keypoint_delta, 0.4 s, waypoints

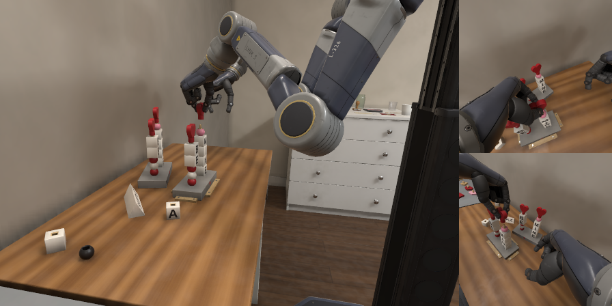R -30 119 939, 10 91 -40, -97 0 -24, 27, tips 15 18 124, 15 76 125, 6 43 74, -10 40 66, -21 39 60. L -80 97 783, 7 93 37, 98 0 -18, 1, tips 15 -35 124, 16 -57 126, 7 -45 63, -10 -42 56, -22 -42 51. Base. Camera 321, 1 28 96, 100 -2 0

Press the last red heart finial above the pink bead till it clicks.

R500500500496500499505500501t500500500i500500500m500500500r500500499l500500500 L500517501493502499502502497t502485495i503516494m500501501r500500500l500500500 B500500500
